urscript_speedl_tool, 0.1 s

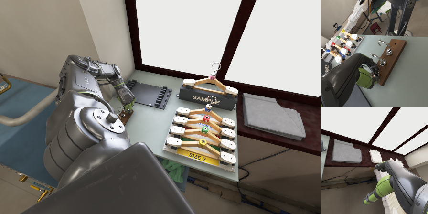R 518 241 153, 0 100 0, 81 0 59, 96, tips 15 -12 123, 21 106 124, 4 106 125, -13 107 122, -28 104 102. L -196 620 541, 0 100 0, -64 0 77, 16, tips 15 -30 124, 24 -62 125, 8 -61 125, -10 -40 61, -21 -39 54. Base. Head 54 48. Camera 640, 0 74 67, 100 0 0

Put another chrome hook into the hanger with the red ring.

speedl(in_tool([0.000, 0.000, 0.000, 0.00, 0.00, 0.00]), a=5) # right
rq_move(0) # right
set_thumb([0.000, 0.000, 0.000]) # right
set_index([0.000, 0.000, 0.000]) # right
set_middle([0.000, 0.000, 0.000]) # right
set_ring([0.000, 0.000, 0.000]) # right
set_little([0.000, 0.000, 0.000]) # right
speedl(in_tool([0.000, 0.000, 0.000, 0.00, 0.00, 0.00]), a=5) # left
rq_move(253) # left
set_thumb([-0.006, 0.061, 0.035]) # left
set_index([0.005, -0.029, 0.015]) # left
set_middle([0.001, -0.030, 0.016]) # left
set_ring([0.001, -0.008, -0.017]) # left
set_little([0.000, 0.000, 0.000]) # left
set_base([0.000, 0.000, 0.00])
set_head([0.00, 0.00])
